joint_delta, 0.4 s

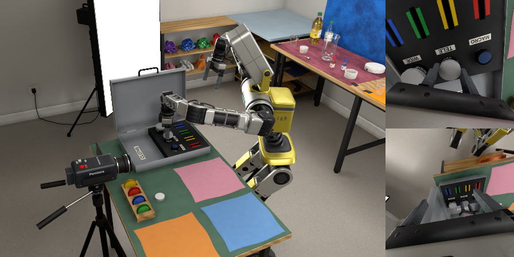R joints 150 61 -102 135 -51 88 -135, 267 -177 283, 22 13 -97, -49 87 1, 110. L joints 103 12 -109 80 -74 77 -118, 478 19 79, 0 0 -100, 4 100 0, 49. Torso joints 313. Base. Camera 350 1597 1130, 0 -84 -54, -100 -2 3

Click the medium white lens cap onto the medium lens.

R499499499499499500499500 L490498495497493491500490 B500500500
